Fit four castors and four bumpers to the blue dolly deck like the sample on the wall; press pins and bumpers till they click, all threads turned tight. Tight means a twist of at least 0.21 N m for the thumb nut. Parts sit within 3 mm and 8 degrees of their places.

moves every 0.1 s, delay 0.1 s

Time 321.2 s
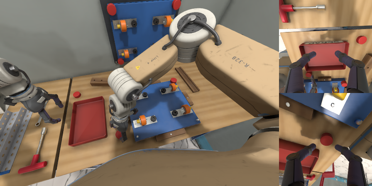C555 R473627281479597485556500417052t500465646i500534646e531531312 L408604296502600501475499597052t500534646i500466647e378510258

L483494486
L491496491
hold
hold
hold
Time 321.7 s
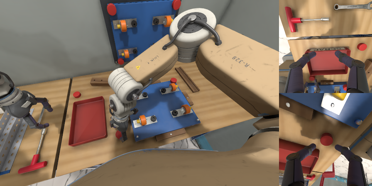C555 R473627281479597485556500417052t500465646i500534646e531531312 L401603291500600500476500597052t500534646i500466647e374509251

hold
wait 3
R503499500 L503498500
hold
hold
hold
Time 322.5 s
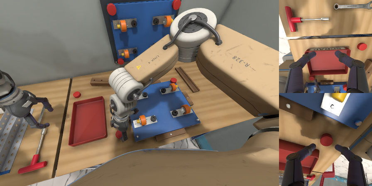C555 R474627282479597485556500417052t500465646i500534646e531531312 L402603292500600500475500597052t500534646i500466647e374509252

R503507498
R505515498
R504516499501500500500
R502511499
R501506499
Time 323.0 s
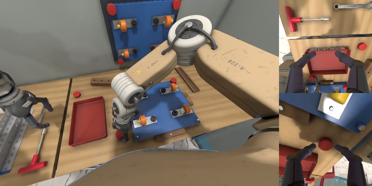C555 R475632281479597486556500417052t500465646i500534646e531535312 L402603292500600500475500597052t500534646i500466647e374509252

R501501499
hold
hold
Rt500505500i500496500
hold
Rt500505500i500496500
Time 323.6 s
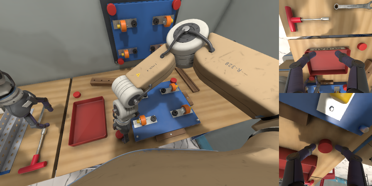C555 R475634281479597486556500417051t500466646i500534646e531536312 L402603292500600500475500597052t500534646i500466647e374509252

Rt500505500i500496500
Rt500505500i500496500
Rt500505500i500496500
Rt500501500i500499500
Rt500517494i500474491
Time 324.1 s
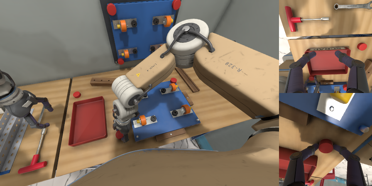C555 R475634281479597486556500417039t500473646i500529646e531536312 L402603292500600500475500597052t500534646i500466647e374509252

Rt500533484i500452475
Rt500543473i500442458
R501497499t500542474
R501490499t500540476i500444461
R502481500500498500500t500534483i500449469
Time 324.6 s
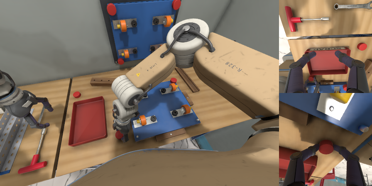C555 R475633281479597486556500417033t500477644i500527645e531536312 L402603292500600500475500597052t500534646i500466647e374509252

R504471500500496500500t500529487i500455476
R509464501500494500500t500523491i500462483
R523461503501490499500t500522492i500465485
R538464505501487499500t500527489i500459480e532466508
R550477507501485499500t500532485i500454475
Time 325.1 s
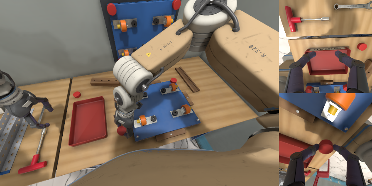C555 R479618282481597485564501423034t500476645i500526646e536524314 L402603292500600500475500597052t500534646i500466647e374509252

R559489509501483499500t500536482i500450470
R563496510500481498500t500539478i500446464
R562499510500481498500t500542475i500442458
R563500510500480499500
R562500509499480499500e554496498
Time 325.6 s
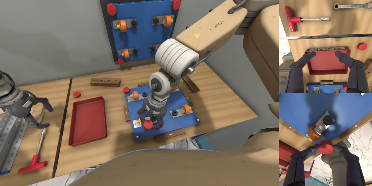C555 R512612287488597481587501450032t500477645i500526645e561516318 L402603292500600500475500597052t500534646i500466647e374509252

R562499509499480499500e552494492
R561499509500480499500
R562500509499481499500
R562500510499482499500e556509481
R560500509499484499500e552513478
